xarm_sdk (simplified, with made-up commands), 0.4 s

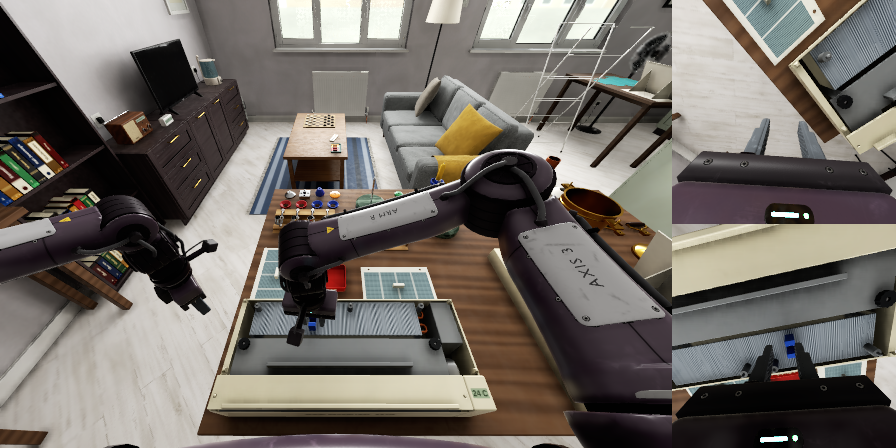R 360 56 192, 1 0 -100, 10 99 0, 30. L 396 342 212, 0 -1 -100, -71 -70 0, 40. Base. Head 0 45. Camera 137 3 754, 70 0 -71, 0 -100 0
right.set_servo_cartesian([360.5, 56.3, 191.6, 180.0, 0.3, 174.1])
right.set_gripper_position(233)
left.set_servo_cartesian([396.1, 341.6, 212.4, 179.8, -0.2, -45.2])
left.set_gripper_position(308)
base.move(0.0, 0.0, 0.0)
head.move(0.0, 45.1)

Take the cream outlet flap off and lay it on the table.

right.set_servo_cartesian([296.9, 31.3, 200.2, 180.1, -0.1, 157.5])
left.set_servo_cartesian([396.1, 341.6, 212.2, 179.9, -0.1, -45.2])
base.move(0.1, -0.2, 0.0)
